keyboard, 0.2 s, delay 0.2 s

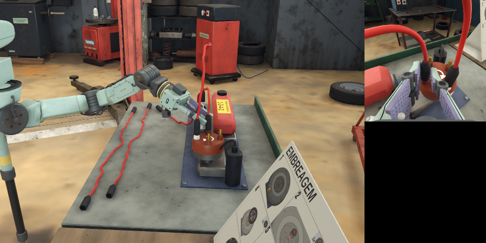R 71 411 1023, 76 42 -50, -55 -2 -84, 17. Base. Camera 573, 0 38 93, 100 -1 0

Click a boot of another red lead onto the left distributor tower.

> a5 r1 w3 z13
